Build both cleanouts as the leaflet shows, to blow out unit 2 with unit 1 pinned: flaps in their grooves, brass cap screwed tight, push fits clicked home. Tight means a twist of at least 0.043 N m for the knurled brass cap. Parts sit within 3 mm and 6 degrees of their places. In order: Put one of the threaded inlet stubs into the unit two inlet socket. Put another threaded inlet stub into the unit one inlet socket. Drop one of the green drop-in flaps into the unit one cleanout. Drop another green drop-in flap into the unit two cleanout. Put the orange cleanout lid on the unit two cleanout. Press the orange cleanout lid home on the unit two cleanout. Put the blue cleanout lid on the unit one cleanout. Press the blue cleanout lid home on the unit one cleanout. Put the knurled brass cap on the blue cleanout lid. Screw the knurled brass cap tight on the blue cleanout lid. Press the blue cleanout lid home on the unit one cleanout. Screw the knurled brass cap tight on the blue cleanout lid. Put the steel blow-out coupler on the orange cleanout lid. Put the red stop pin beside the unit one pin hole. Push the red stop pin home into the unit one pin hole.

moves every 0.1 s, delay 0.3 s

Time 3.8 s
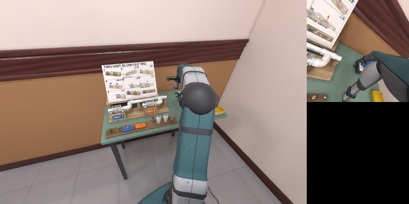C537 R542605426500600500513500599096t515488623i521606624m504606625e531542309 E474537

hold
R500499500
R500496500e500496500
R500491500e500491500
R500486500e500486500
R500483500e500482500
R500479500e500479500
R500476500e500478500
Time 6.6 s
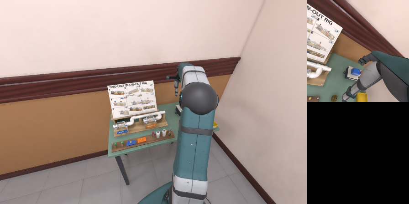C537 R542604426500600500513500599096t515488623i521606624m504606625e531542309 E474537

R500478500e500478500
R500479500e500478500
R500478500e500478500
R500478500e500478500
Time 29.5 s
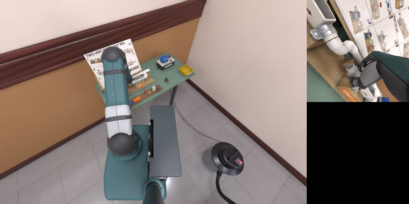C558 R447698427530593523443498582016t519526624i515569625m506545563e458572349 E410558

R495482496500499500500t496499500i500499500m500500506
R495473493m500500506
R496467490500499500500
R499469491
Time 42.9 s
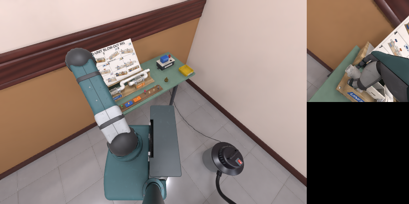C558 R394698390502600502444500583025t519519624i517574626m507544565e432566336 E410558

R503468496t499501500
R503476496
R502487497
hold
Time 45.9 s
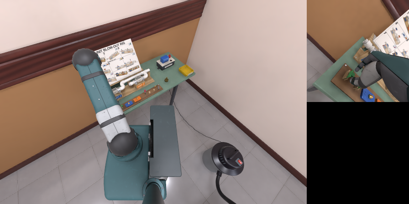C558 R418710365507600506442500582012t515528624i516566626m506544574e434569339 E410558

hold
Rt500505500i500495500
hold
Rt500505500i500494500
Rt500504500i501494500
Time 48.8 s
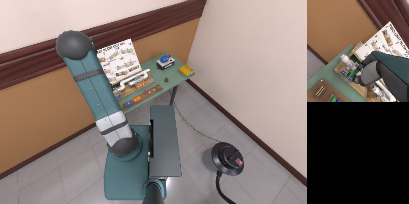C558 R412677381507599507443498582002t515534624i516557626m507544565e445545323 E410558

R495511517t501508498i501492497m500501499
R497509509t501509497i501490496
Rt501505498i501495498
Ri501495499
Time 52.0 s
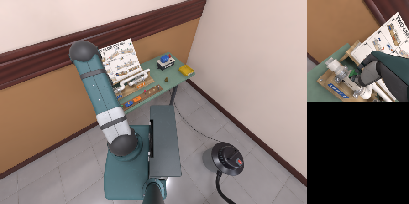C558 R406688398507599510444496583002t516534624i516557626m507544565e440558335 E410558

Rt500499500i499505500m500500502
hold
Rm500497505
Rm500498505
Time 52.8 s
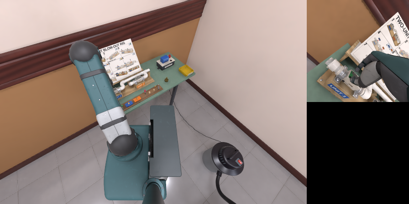C558 R406688398507599510444496583008t515530624i515565626m507542570e440558335 E410558

R500493500t500499500
R500485499m499501502
R500481499
R500482500
R500489500
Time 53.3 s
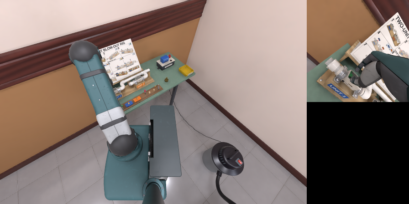C558 R406687398507599510444496583009t515530624i515564626m507543573e440558334 E410558

hold
hold
hold
R508503491500500499500t500498500i500502500
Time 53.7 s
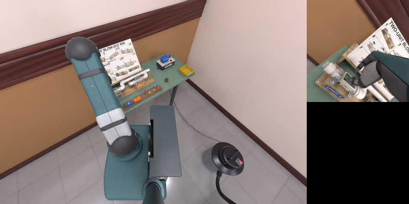C558 R406680398507599510444495583010t515529624i515564626m506543574e442553331 E410558

R517506481500499498500
R526511470500499497500
R532517464500499497500
R534525461500499496500
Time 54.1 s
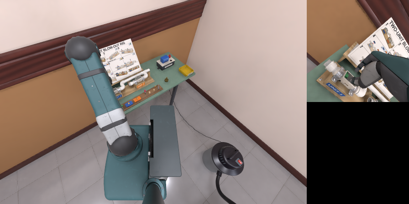C558 R408681396507599510444496583011t515528624i516565626m506543574e442553330 E410558

R532531463
R526533470499500497500
R520531478
R514525485500500498500
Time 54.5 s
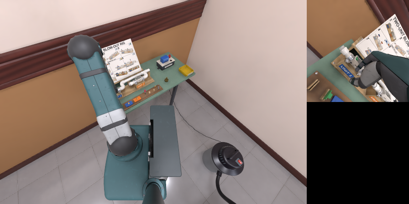C558 R421689381512599510442498582013t515527624i516566626m506544574e444552331 E410558

R509517491
R505509495
hold
hold
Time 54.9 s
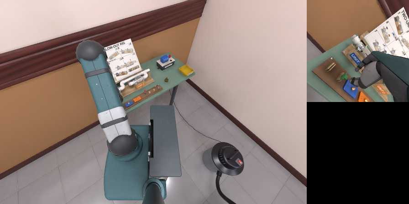C558 R429700373514598510442500582013t515527624i516566626m506544574e444560337 E410558

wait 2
R498505501
R497511502
R498517502
R499519502
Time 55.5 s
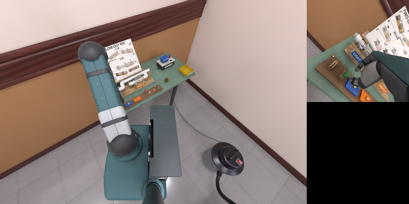C558 R429702372515598510442500582013t515527624i516566626m506544574e444562339 E410558

R500518501
R501514501
hold
R501502500
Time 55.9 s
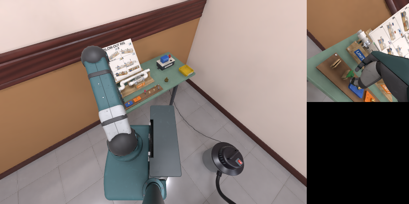C558 R429709373515598510442500582013t515527624i516566626m506544574e442567342 E410558

R500500500
hold
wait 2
Rt500505500i500495500
hold
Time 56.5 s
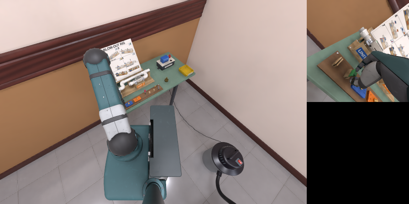C558 R429712373515598510442500582013t515527624i516566626m506544574e442571344 E410558

Rt500505500i500494500
Rt500504500i500494500
Rt500504500i501494500
Rt500504500i501494500
Rt500502500i501496499
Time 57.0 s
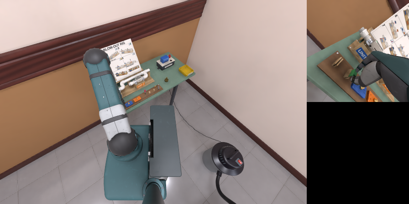C558 R429712373515598510442500582005t515532624i516560626m506544574e442571344 E410558

Rt500506498i501492497m500500498
Rt501512496i502488495m500500497
Rt501513495i502487495
Rt501514495i502487495m500500497
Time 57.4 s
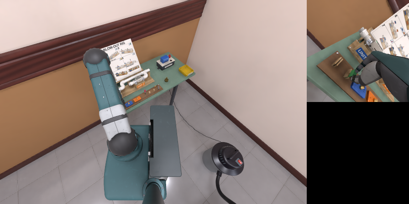C558 R429712373515598510442500582002t515533625i516557626m506544574e442571344 E410558

Rt501510497i501491497m500500497
Rt501506498i501494498m500500497
Rt501506499m500500497
Rm500500497
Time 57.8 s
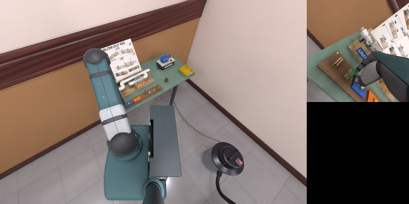C558 R429712373515598510442500582001t515534624i516556625m506544571e442571344 E410558

R500493501m500500497
R501482502
R504468506500502500500
R508458514500504500500
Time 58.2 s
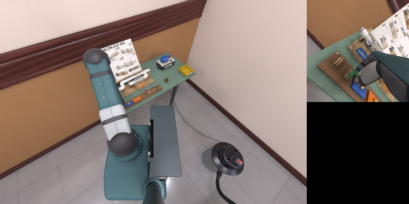C558 R429712373515598510442500582002t515534624i516556626m506544567e442571344 E410558

R512453524500505500500t501508498i501493498
R516454531500506500500t501507498i501494498
R519457537500507500500i501493498
R522462541500508500500
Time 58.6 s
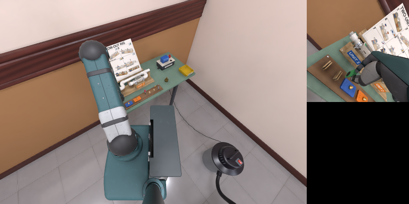C558 R431698377515598510445500584002t515534625i516556626m506544566e446560339 E410558

R524469545501508500500
R526476549501508500500t501508498i501492498m500501499
R527484551501508500500t501507498i501493498
R528490552501507500500t501508497i501491497
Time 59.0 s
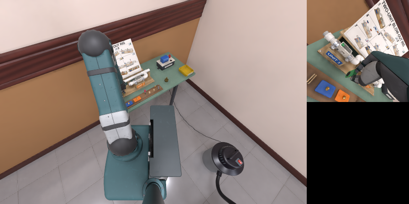C558 R438681393515598509454499589001t516534624i516557626m506544566e455548331 E410558

R529494553501507500500t501510497i501490496m500500499
R529496553501507500500t501511497i501489496m500500498
R528496553501506500500t502513496i502488495
R527496552502505500500t502514495i502487495
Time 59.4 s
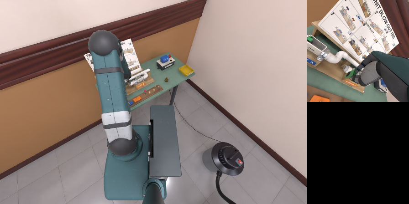C558 R449674414516598508464499593002t516534624i516556626m506545565e461549333 E410558

R524496545502505500500
R520497535501504500500t502513496
R513498523
R506500511t501511497i502489496
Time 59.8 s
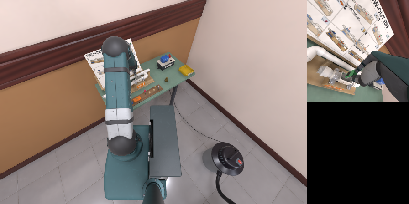C558 R460673436516598507472498596001t516534624i516556626m506545563e466558341 E410558

Rt501508498i501493498
R500500499501500500500t501506498i501494498
Rm500500501
hold
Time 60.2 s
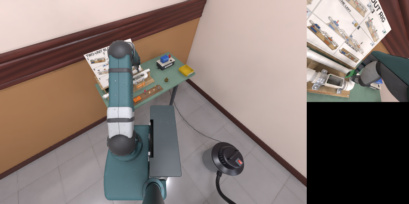C558 R464672444517598507475498597001t516534624i516556626m506545563e468564345 E410558

Rm500499502 B497500503
B487500512
R501500500 B473499525
R502500500 B459499538
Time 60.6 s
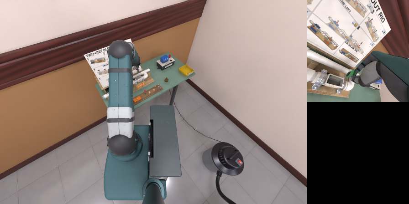C558 R464672444517598507475497597002t516534624i516556626m506545564e468564345 E410558

B449498547
R499500500 B441497555
B438497559
B437497559
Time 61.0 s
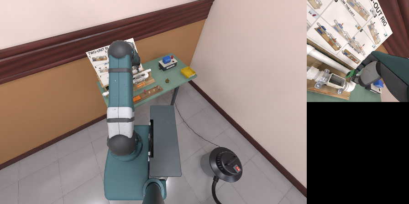C558 R465672444517598507475497597001t516534624i516556626m506544565e467564346 E410558

R500500500 B439497557
B445497552
B455498541
B468499529
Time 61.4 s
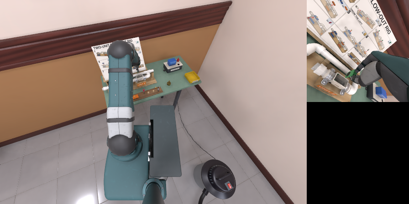C558 R464672444517598507475497597001t516534624i516556626m506544565e466564346 E410558

R499500500 B482499515
R500500500
hold
hold
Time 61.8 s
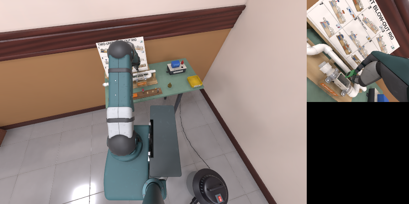C558 R464672444516598507475497597001t516534624i516556626m506544565e467564345 E410558

hold
hold
R498505500 B500500500
R496510499
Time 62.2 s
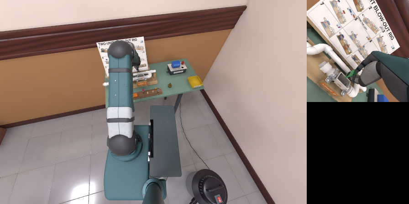C558 R465672444517598507475497597001t516534624i516556626m506544565e468564345 E410558

R496514499500499500500
R496514499
R496513499
R496511499
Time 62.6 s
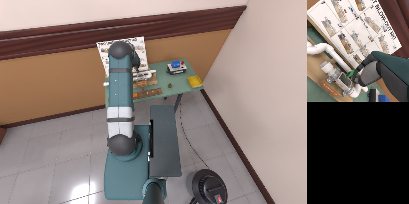C558 R464675444517598507475497597001t516534624i516556626m506544565e468565346 E410558

hold
hold
R500500500
hold
